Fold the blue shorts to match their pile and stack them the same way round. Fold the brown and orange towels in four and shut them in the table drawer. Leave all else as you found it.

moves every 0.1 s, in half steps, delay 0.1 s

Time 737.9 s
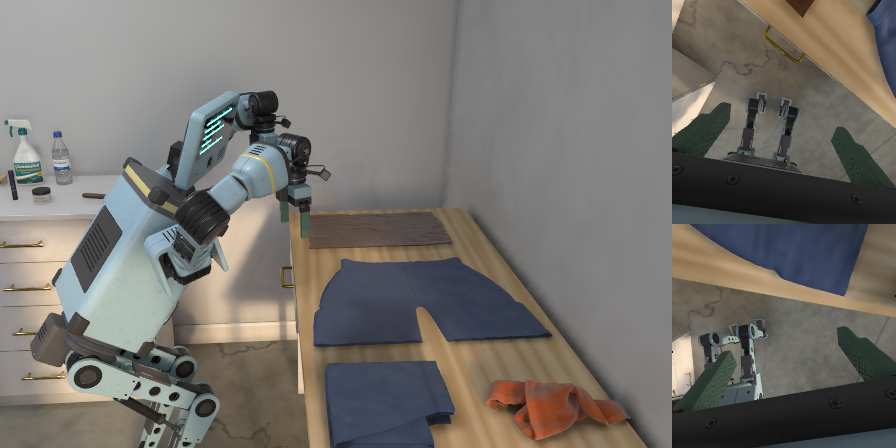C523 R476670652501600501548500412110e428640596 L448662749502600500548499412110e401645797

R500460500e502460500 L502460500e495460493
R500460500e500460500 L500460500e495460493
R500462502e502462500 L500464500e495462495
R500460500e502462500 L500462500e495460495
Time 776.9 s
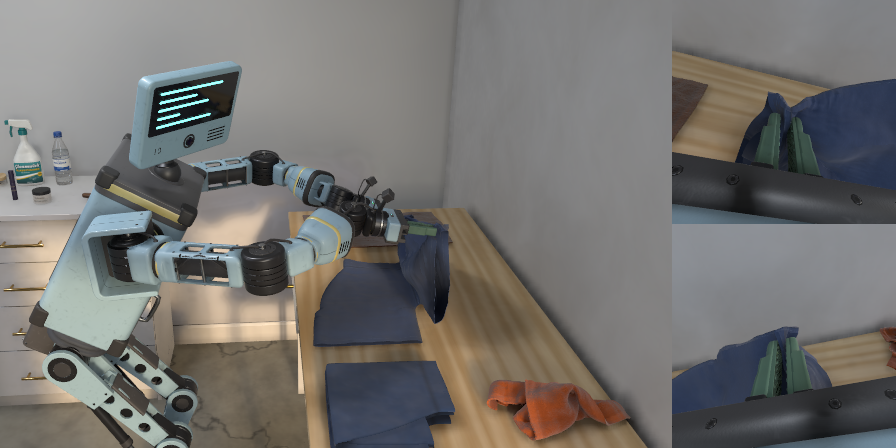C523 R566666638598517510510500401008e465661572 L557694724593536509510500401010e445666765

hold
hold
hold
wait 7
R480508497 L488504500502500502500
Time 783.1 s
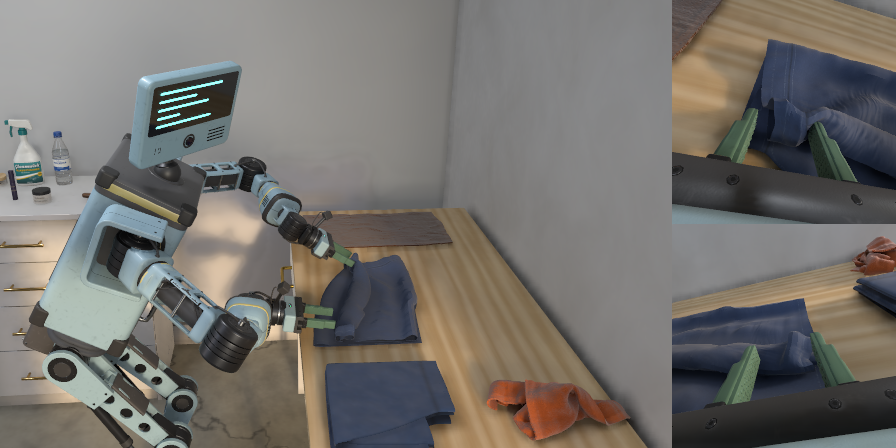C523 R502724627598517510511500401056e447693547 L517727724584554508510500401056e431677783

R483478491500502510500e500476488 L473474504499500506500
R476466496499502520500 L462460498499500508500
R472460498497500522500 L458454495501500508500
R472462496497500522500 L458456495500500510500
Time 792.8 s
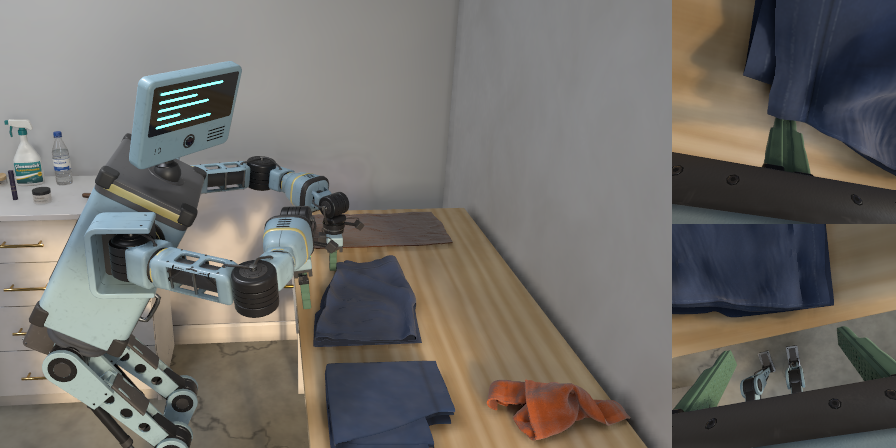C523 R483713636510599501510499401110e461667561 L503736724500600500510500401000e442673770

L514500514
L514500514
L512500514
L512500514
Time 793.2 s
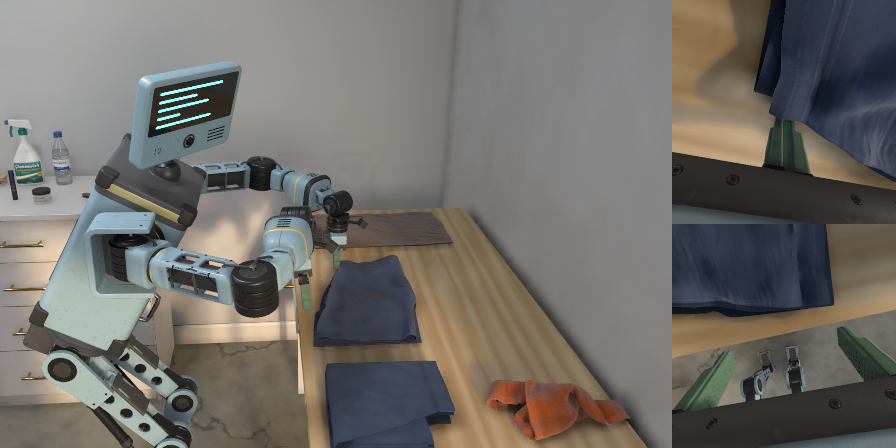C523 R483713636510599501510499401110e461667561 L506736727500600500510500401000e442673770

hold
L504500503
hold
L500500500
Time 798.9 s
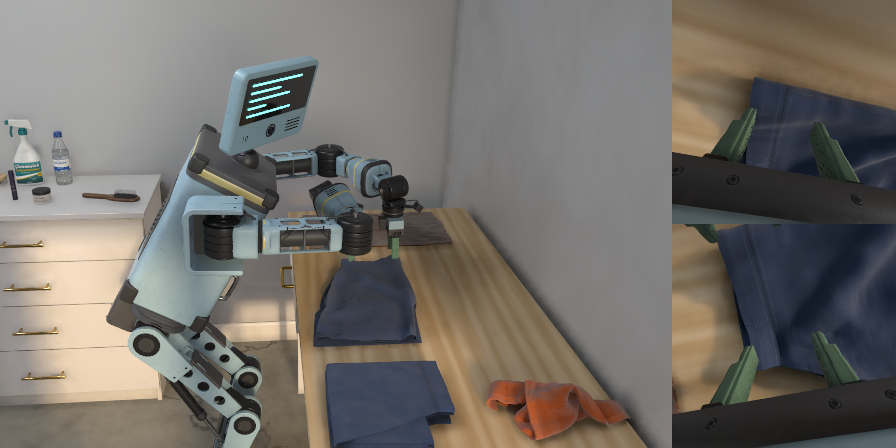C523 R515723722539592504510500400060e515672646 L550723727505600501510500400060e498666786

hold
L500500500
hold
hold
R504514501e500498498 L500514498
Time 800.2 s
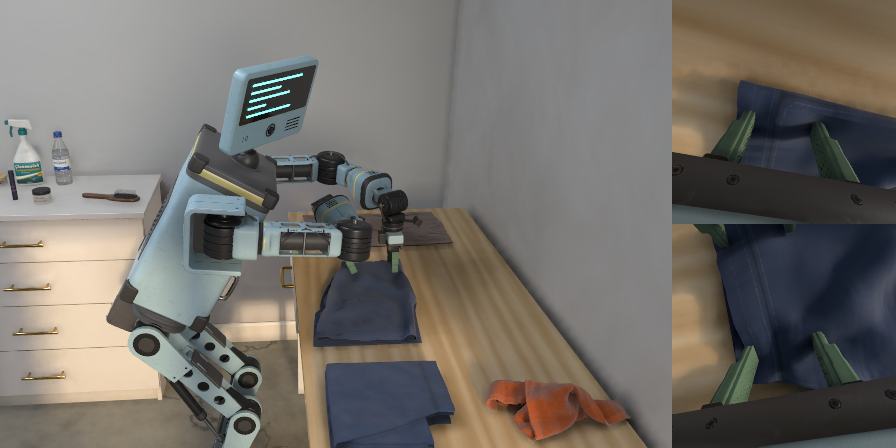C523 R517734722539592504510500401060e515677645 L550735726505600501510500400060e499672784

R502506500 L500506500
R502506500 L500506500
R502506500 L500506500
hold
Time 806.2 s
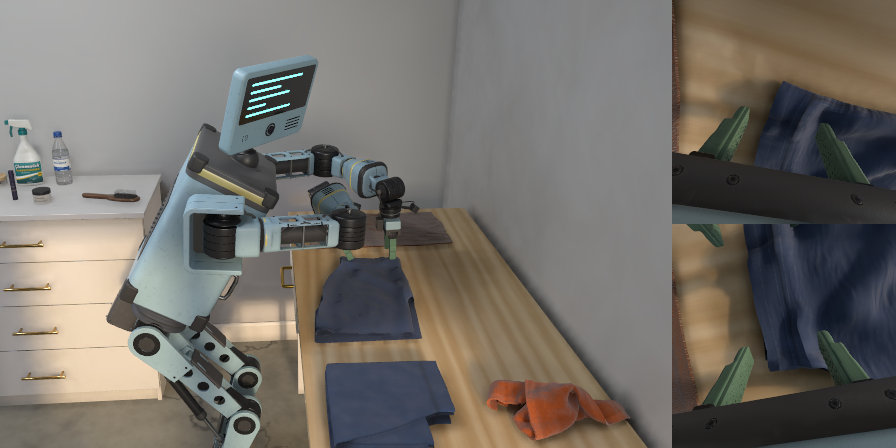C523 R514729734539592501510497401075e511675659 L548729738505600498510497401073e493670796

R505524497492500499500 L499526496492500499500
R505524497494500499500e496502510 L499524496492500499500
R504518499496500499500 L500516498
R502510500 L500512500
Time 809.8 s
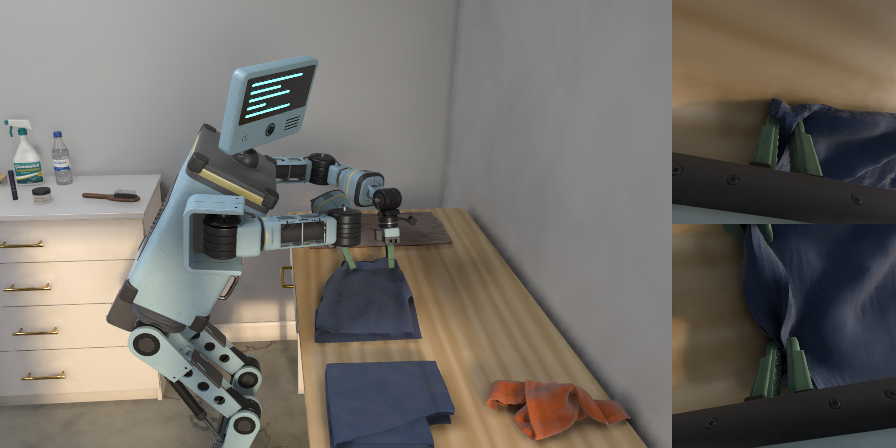C523 R517736726542588478510471405008e509675664 L549736729508596472510471405012e491678799

hold
L500506500500500500495
L502508502500500500495
hold
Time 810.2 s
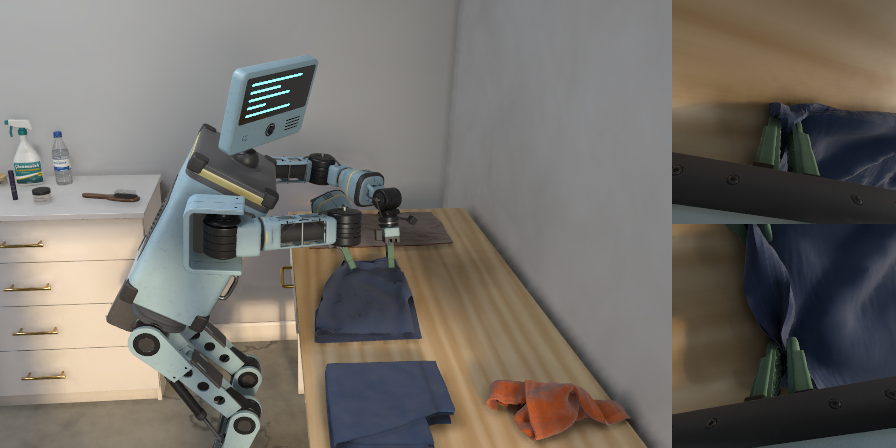C523 R517736726542588478510471405008e509675664 L549736729508595471509470405008e491678800

hold
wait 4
R498492498 L500496500
R499480496502500500500 L500484498504500501500
R501474496 L502476498
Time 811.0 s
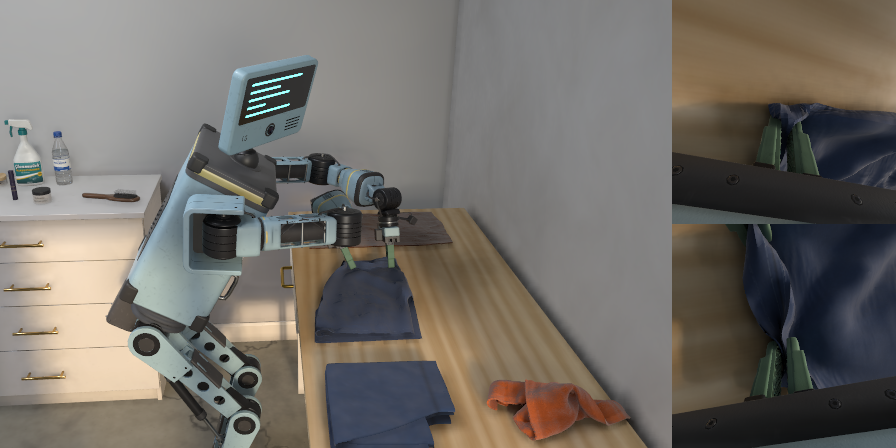C523 R517735726542588478510471405008e510674663 L549735729508595471510471405007e491677799

R501472496 L503470496504500501500
R499470494504500501500e505476491 L503468494504500501500
R499470492506500501500e509464481 L504470490506500501500
R500472490508500501500e509460479 L502470488508498501500
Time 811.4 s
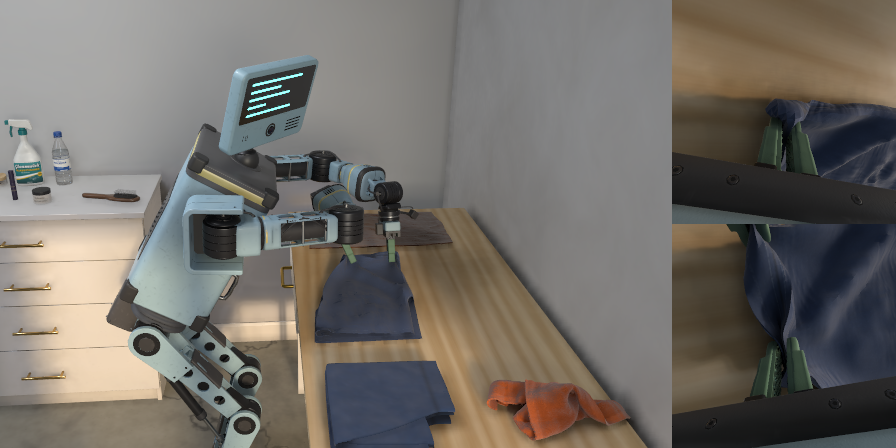C523 R517729724542589480510474404008e511669660 L549729728507596474509474404007e492673797

R500472490508500501500e507466479 L502470488508498499500
R500470490506502501500 L502470490506500499500
R500472490506500501500 L503472492506500501500
R499486494504500503500 L501484494504500501500
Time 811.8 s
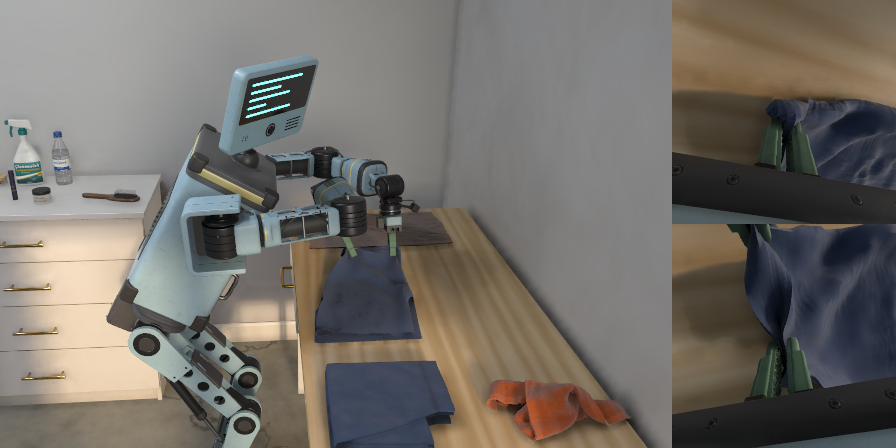C523 R517722722541590485510479403008e512663655 L549722725507598480510479403007e495669794

R500494498
hold
L502500502
hold
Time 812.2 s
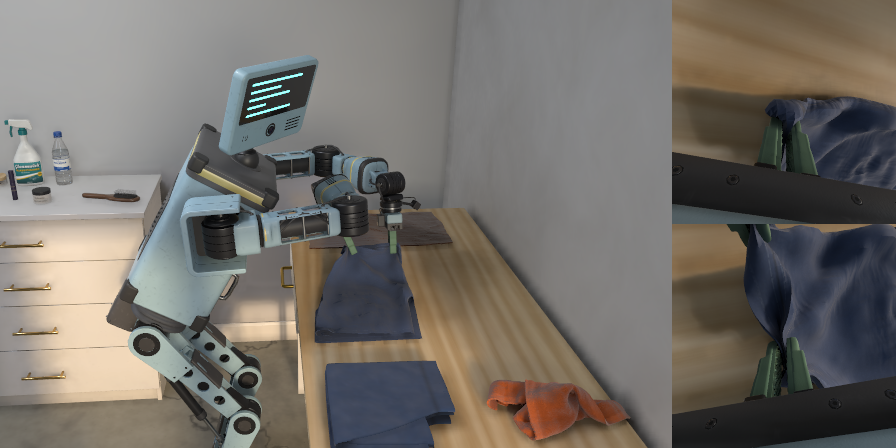C523 R517721722541590486510480403008e513663655 L549721725507598481510480402007e495669793

R499492494502500500500 L501490494502500500500
R500478488506500501500 L502478486506500501500
R501470482508500501500 L503470482508500499500
R501470482510500502500 L503470482510500500500
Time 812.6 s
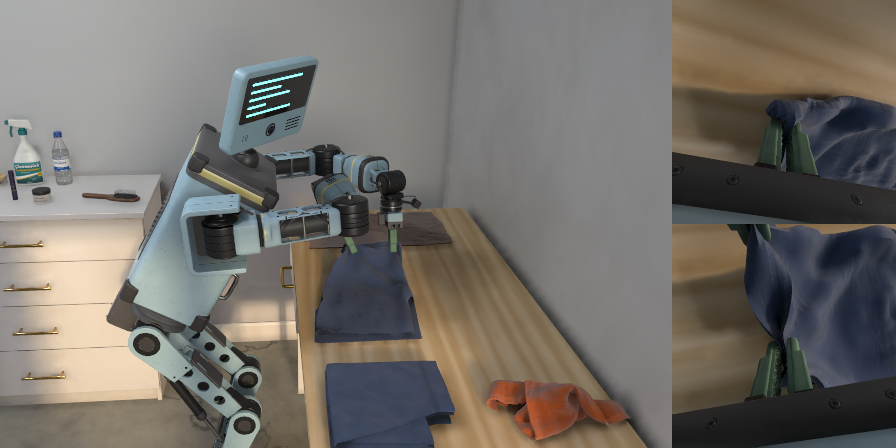C523 R517718720541591488510483402008e514661651 L550718723507598483510483402007e496666790

R501470482510500502500 L502468484510500502500
R501470482508500501500 L503470482510500502500
R501470478510500502500 L503468478510500500500
R500470472512500502500 L505468470512500500500
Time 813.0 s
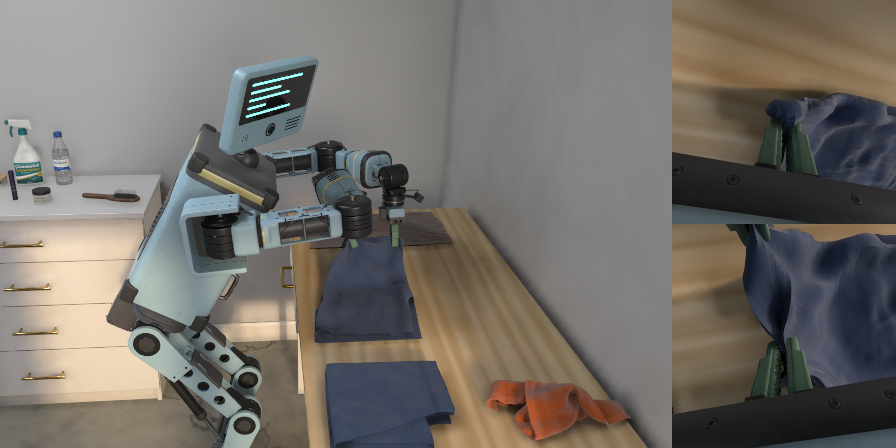C523 R518711716540591495510490401008e515659643 L550711719506599491510490401007e499661783

R501470466512500502500 L506468464512498502500
R501470466512500502500e503484444 L504470464514500502500
R502478476510500502500e500486462 L504478476510500500500
Re501498480
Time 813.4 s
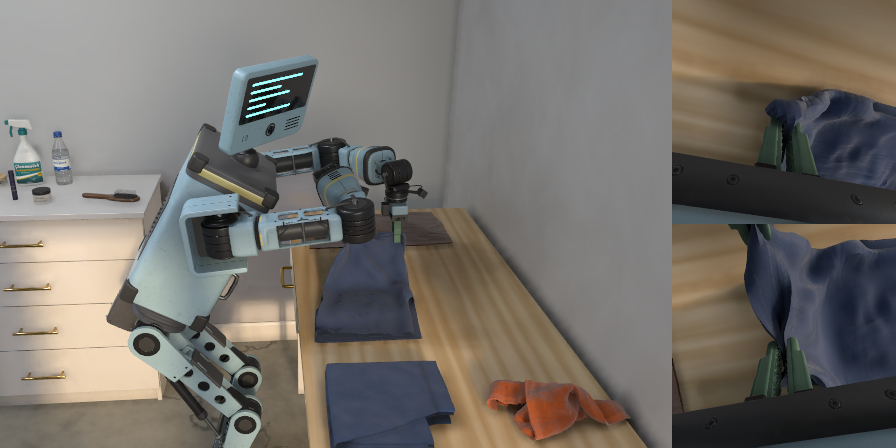C523 R519705709539592503510499401008e516656632 L551704712505600500510499400006e501656773

hold
L502498502
hold
B500498500
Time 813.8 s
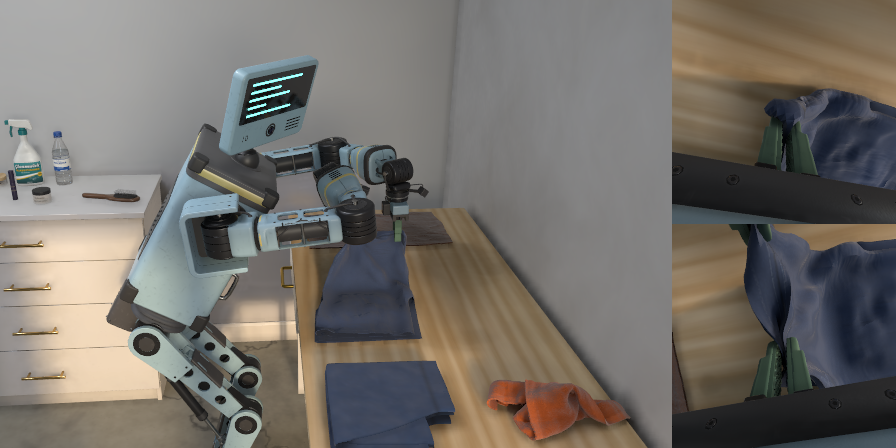C523 R519704709539592504510500401008e516657632 L551704712505600500510500401006e502656772

B500494500
B500490500
B500485500
B500480500
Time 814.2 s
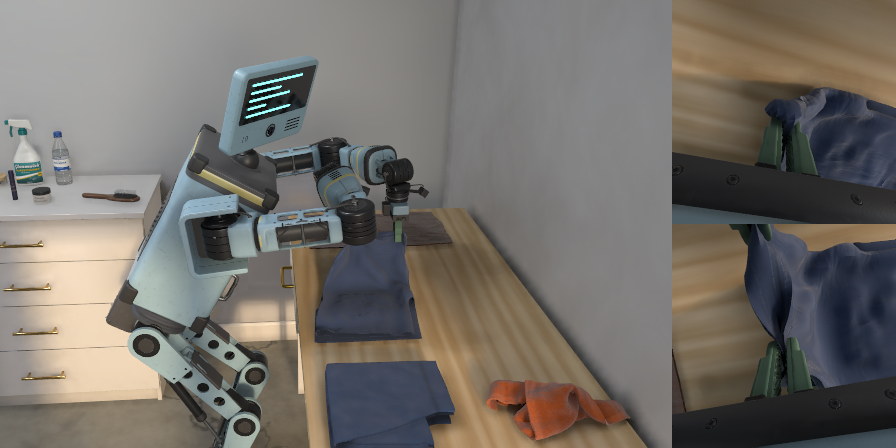C523 R519704706539592504510500401008e516657628 L551704709505600500510500401006e502656769

B500476500
B499473500
B499470500
B500467500
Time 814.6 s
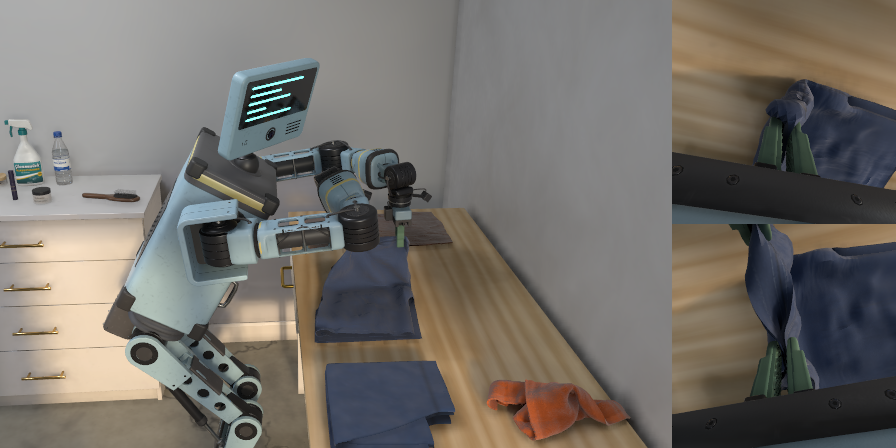C523 R520704695539592504510500401008e517657616 L552704698505600500510500401006e503656757

B500465500
B500464500
B500463500
B500463500
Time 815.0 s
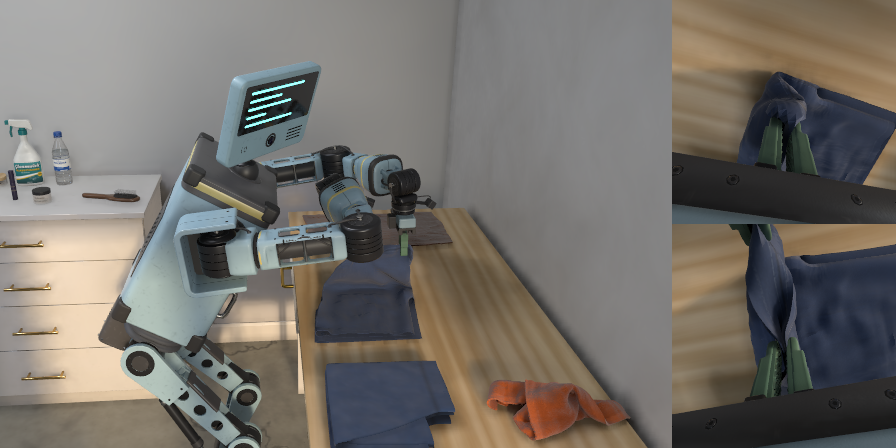C523 R521704680539592504510500401008e519657601 L554704683505600500510500401006e504656742

B500463500
B500464500
B500466500
B500469500
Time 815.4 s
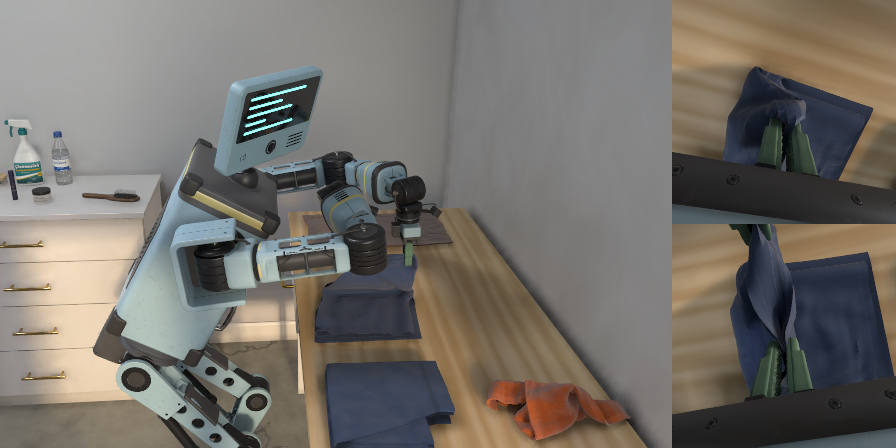C523 R523704664539592504510500401008e520657585 L555704667505600500510500401006e506656726

B500472500
B500476500
B500480500
B500484500
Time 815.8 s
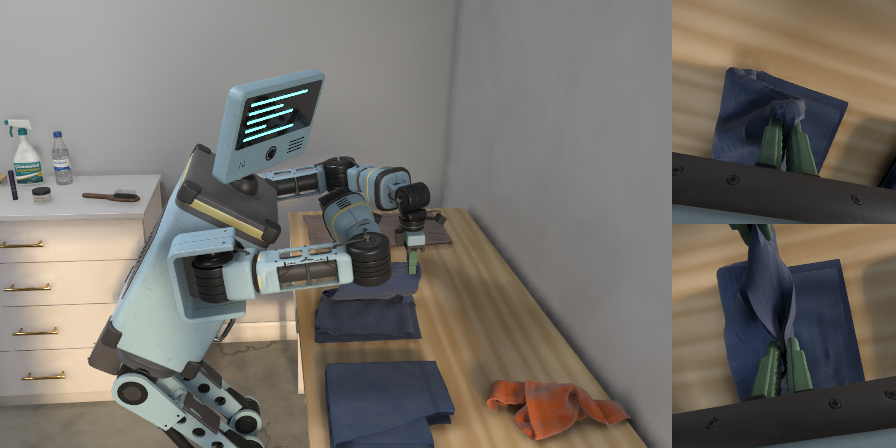C523 R524704652539592504510500401008e522657574 L556704655505600501510500401006e507656715

B500488501
B500493500
hold
hold
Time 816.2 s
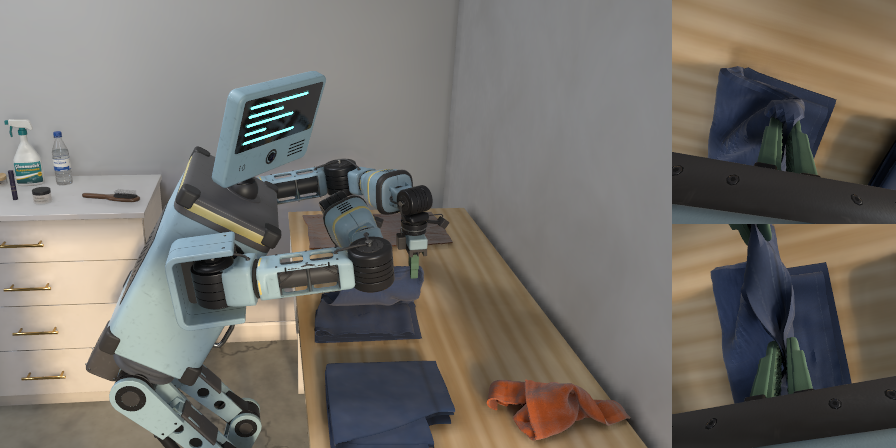C523 R525704648539592504510500401008e522657571 L557704651505600501510500401006e507656712

hold
hold
hold
R502512488 L502512490
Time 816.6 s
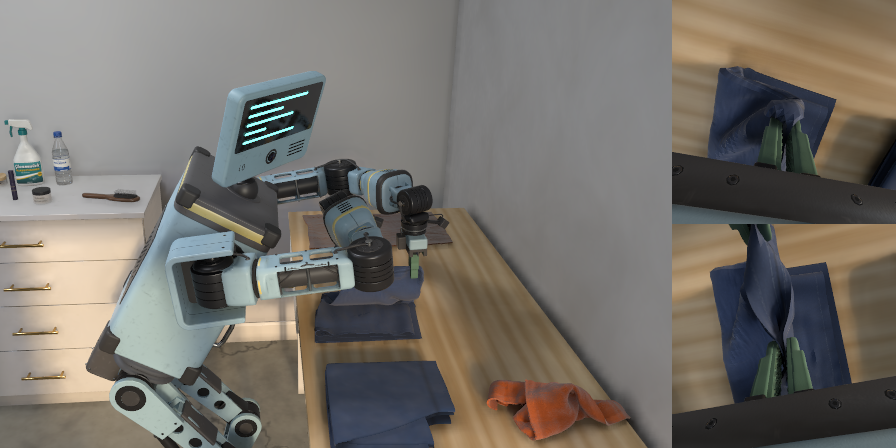C523 R524704648539592504510500401008e522657571 L557704651505600500510500401006e507656712

R503524480 L503524480
R502530474 L504530474
R502528474 L504530474
R502528474 L506530477
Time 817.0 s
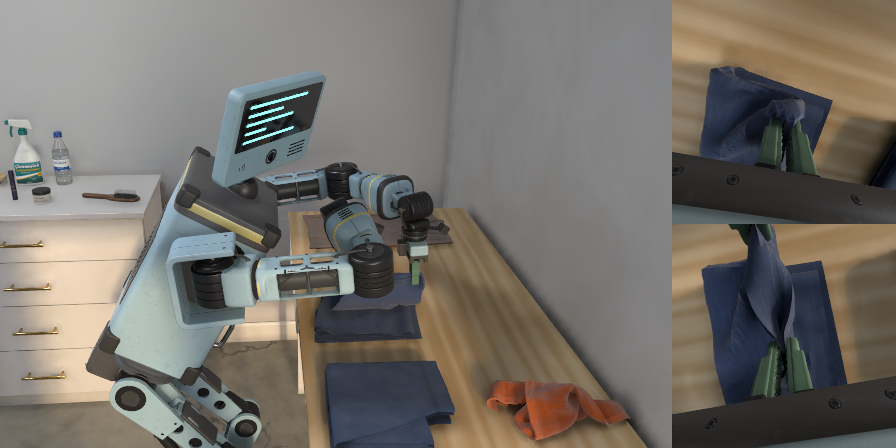C523 R525709644539592504510500401008e522661566 L557709647505600500510500401006e509659708

R502528476 L506528477500500500500
R501530478 L503530478
R499534480 L503534480
R501536480 L503536482
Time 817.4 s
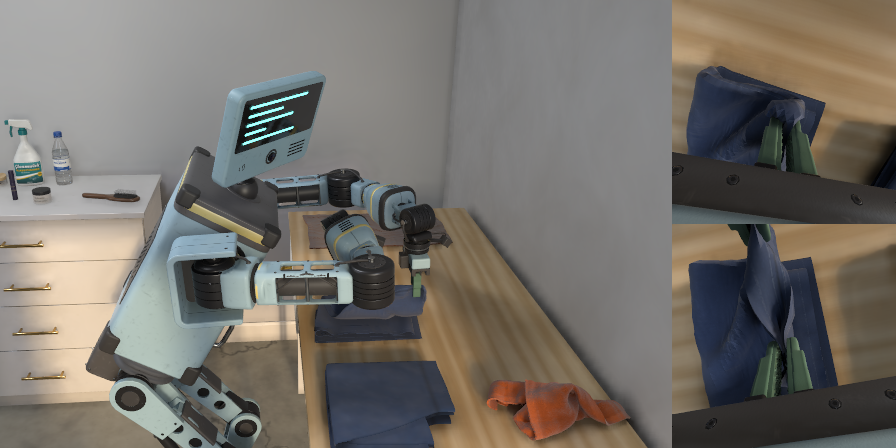C523 R526716639539592504510500401008e522665561 L558716642505600501510500401006e509663703

R501534482 L503534480
R501534482 L503534480
R499532482e497514481 L503532482
R498520488e498504490 L502520488
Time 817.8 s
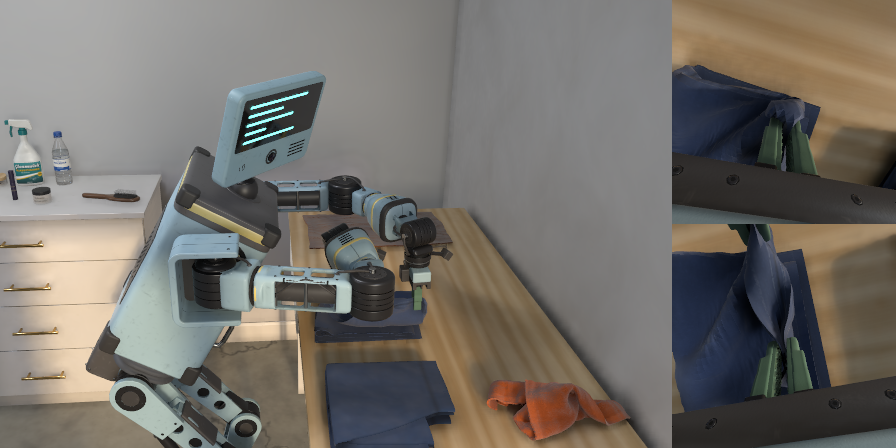C523 R526724634539592504510500401008e522669557 L558724637505600501510500401006e510667699

R499508496
hold
hold
R499502496 L500504500
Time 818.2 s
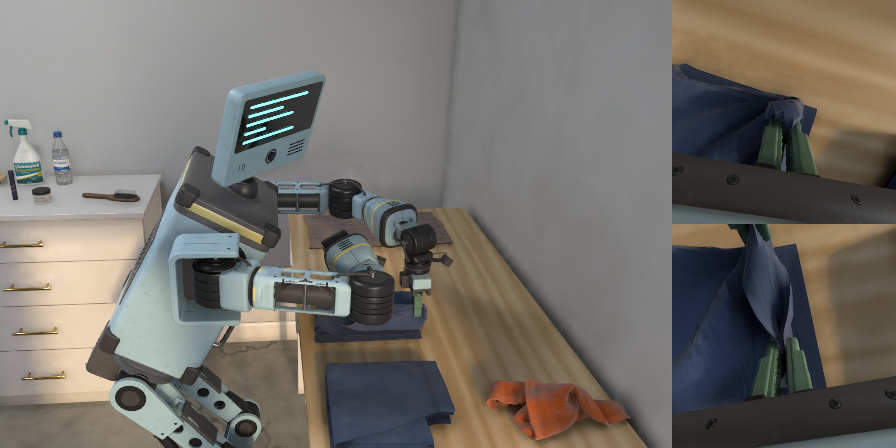C523 R526725634539592504510500401008e522669556 L559725637505600500510500401006e510667698

R500506490 L500508500
R498508486 L500508498
R498506486 L498508498
R498506486 L498510498
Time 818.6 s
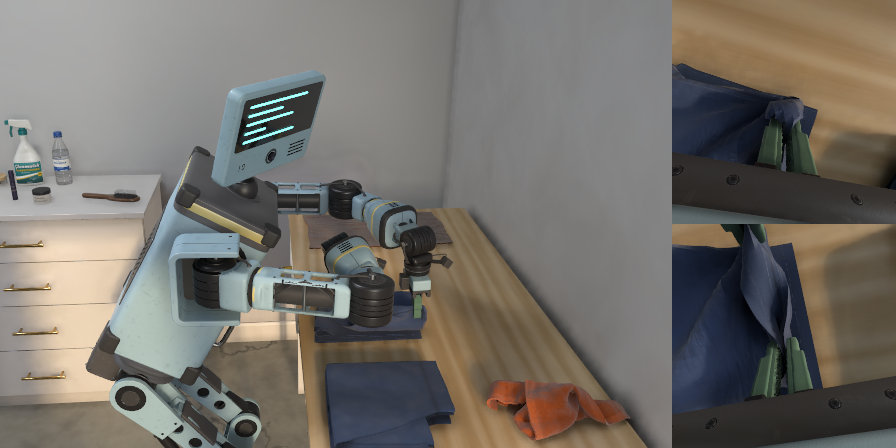C523 R526727631539592504510500401008e521670553 L558727636505600500510500401006e510668698

R498506488 L500510500
R499504492
L500502500
hold
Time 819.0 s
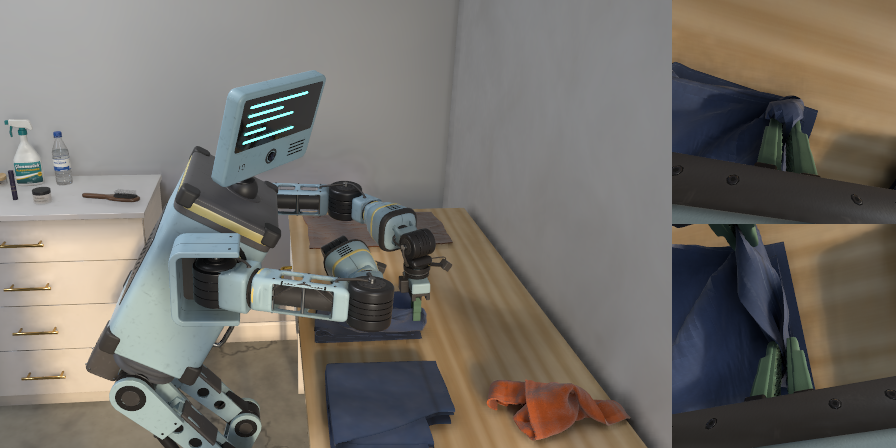C523 R526728629539592504510500401008e521670552 L558728636505600500510500401006e510669698

hold
R498502498496500501505 L502500498498500500506
R499502496494500501516 L503500496494500499518
R501502494494500499500 L501502496494500499500
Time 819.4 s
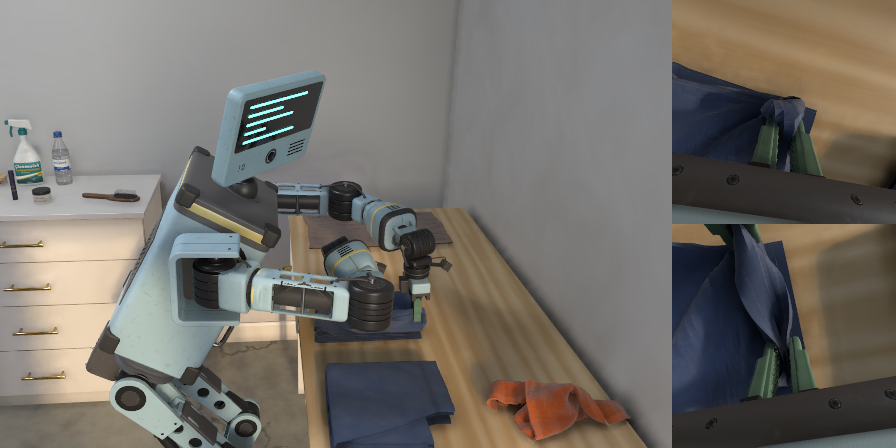C523 R526728629539592502510498401024e521670552 L558728636505600498510498401025e510669698

R503502494492500499508 L499502496494500499508
R501502494490500498500 L501502494490500498500
R501500494488500500508 L501502492488500498508
R501500494488500500500 L499502492486500500500
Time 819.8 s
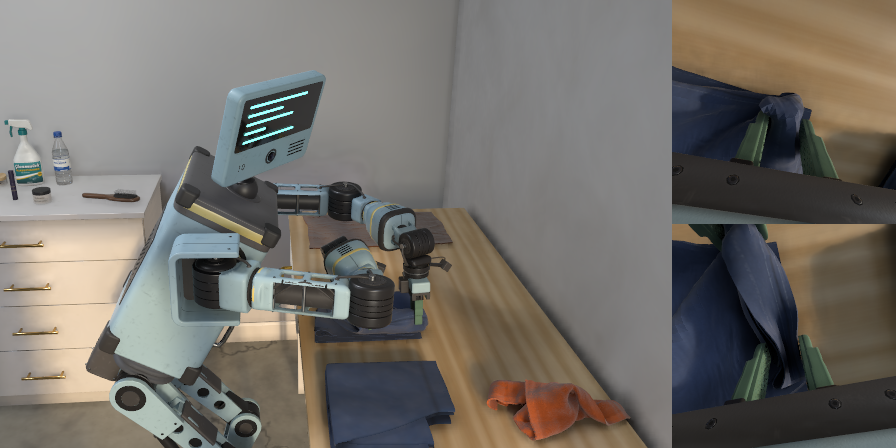C523 R526728627540592496510491401041e521670555 L558729635506599492510491401041e510670701

R501502492486500498500 L500502488486500500500
R500502484486500498500 L503502480488500498500
R502502474486500500500 L503502470486500498500
R503502470488502500500e501486496 L504502464486500500500
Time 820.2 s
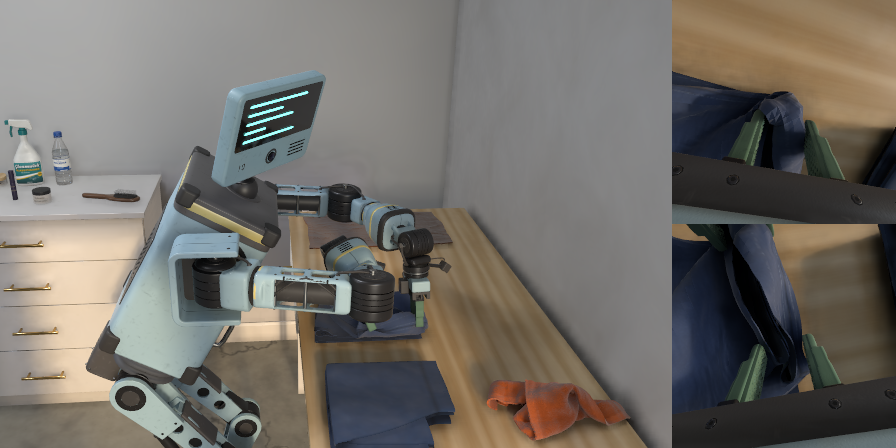C523 R526729624540590487511481402040e522668557 L559729630507598482510481402041e509673702

R503502470488502498500 L503504466486500500500
R503502470486500498500 L503504466486500498500
R504500472486500498500e498484498 L503500468488500498500
R503502482e498484500 L501502478492500499500
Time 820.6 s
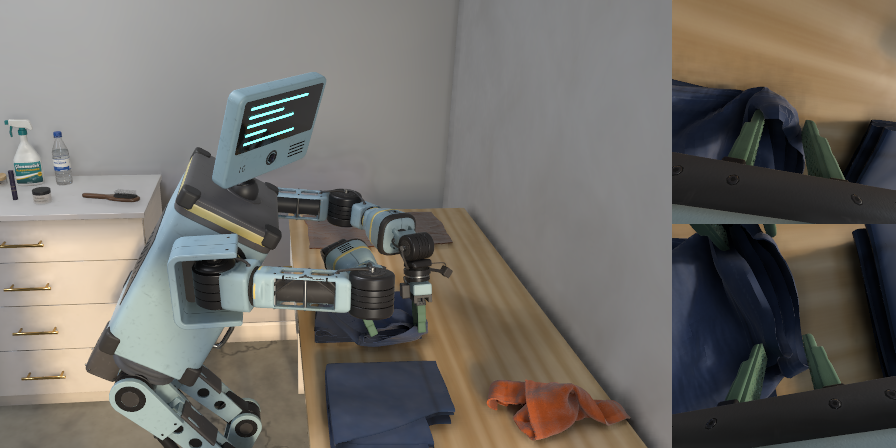C523 R527729617542588478510471405040e522666556 L560730623508596472510472405041e509675700

Re500490500
hold
hold
hold
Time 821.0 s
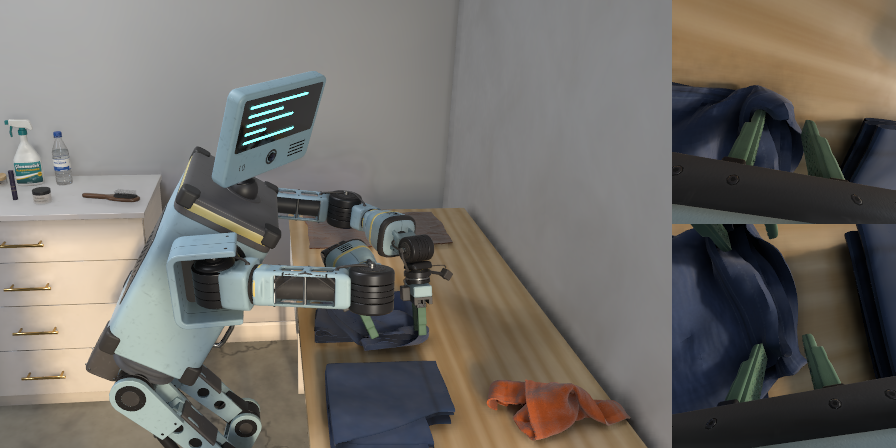C523 R527729617542588477509471405040e522664556 L560730622508595471510470405040e509676700

hold
R502502490498500502500 L502504490
R501502480496500501500 L503504482496500499500
R502504476496500499500 L502506476
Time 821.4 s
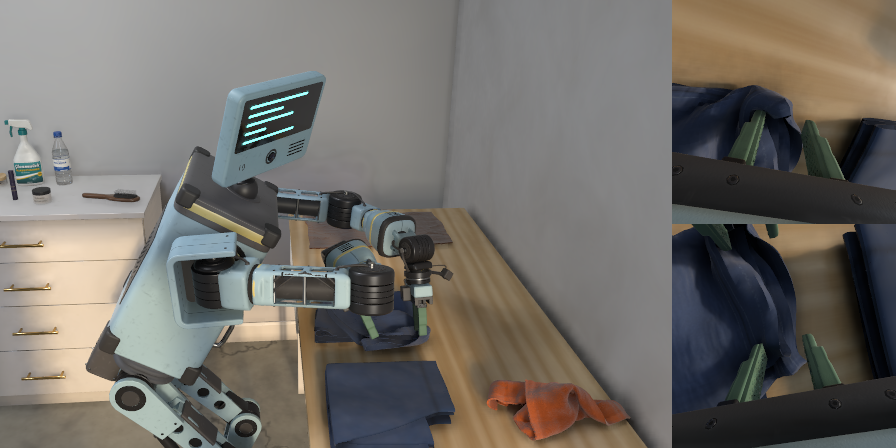C523 R527730615541588476510469405041e521664555 L560730620508595470510469405041e510676698

R502504476496500499500 L502504476496500499500
R502504476494500499500 L502504476496500499500
R504504476 L503504478494500499500
R504504476496500499500 L502504474
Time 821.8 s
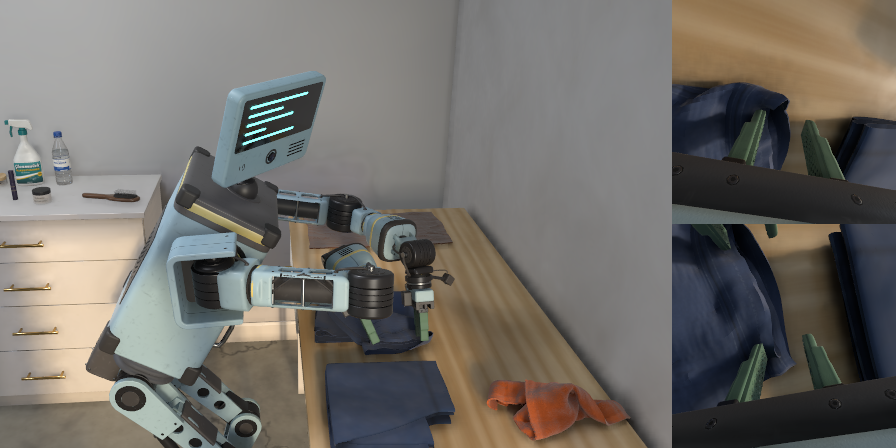C523 R528731610542587473510466406041e521664551 L560731615509594467510466406041e509678695

R502504474 L502504472498500500500
R502504472498500500500 L502504472498500500500
R502504472496500499500 L502504472496500499500
R502504474 L502504472
